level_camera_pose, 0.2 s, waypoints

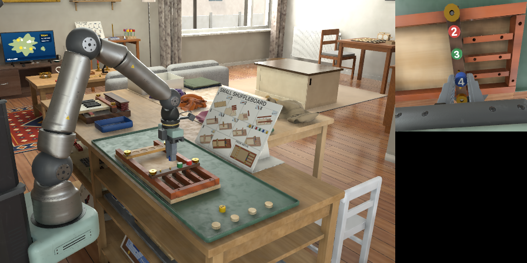R -98 578 1333, 0 100 0, 56 0 -83, 21. Base. Camera 693, 0 34 94, 100 0 0
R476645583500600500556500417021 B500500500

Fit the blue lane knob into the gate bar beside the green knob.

R474645584500600500556500417000
